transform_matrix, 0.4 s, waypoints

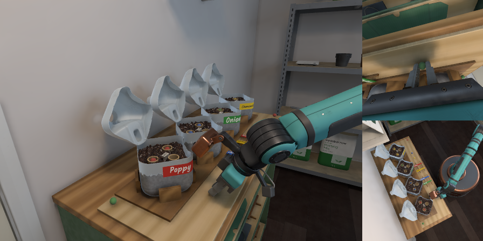R 464 393 27, 54 19 -82, -33 95 0, 17. Camera 124 787 436, 73 -59 -36, -64 -77 -2
matrix: -0.776 -0.326 0.540 0.464 -0.269 0.945 0.185 0.393 -0.571 -0.002 -0.821 0.027; gripper: 0.017

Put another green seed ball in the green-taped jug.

matrix: -0.776 -0.326 0.540 0.484 -0.265 0.945 0.190 0.360 -0.573 0.004 -0.820 0.078; gripper: 0.015
